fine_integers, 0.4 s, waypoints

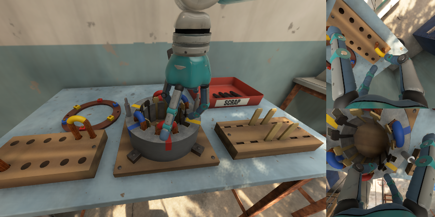R 384 -46 961, 0 0 -100, -49 -87 0, 26, tips 0 -20 123, 96 0 108, 0 20 123, -90 0 114. L 292 353 1003, -1 0 -100, -100 -10 1, 26, tips 0 20 123, 94 0 111, 0 -20 123, -94 0 110. Base. Head 0 36. Camera 164 0 1128, 81 0 -58, 0 -100 0
38413,-4566,96102,30360,-7935,69,2571,0,-1958,12292,9610,0,10844,0,1952,12318,-9021,0,11365,29209,35329,100278,23217,-21047,-79,2617,0,2007,12337,9398,0,11055,0,-1951,12312,-9426,0,11031,0,0,0,-7,6206

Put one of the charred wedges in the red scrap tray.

38274,-4612,94594,30323,-8072,62,1254,0,-1197,12297,9583,0,10877,0,1231,12334,-9622,0,10865,29226,35321,100273,23215,-21046,-82,2634,0,1989,12331,9657,0,10819,0,-1985,12325,-9741,0,10719,1,1,-4,-10,6205
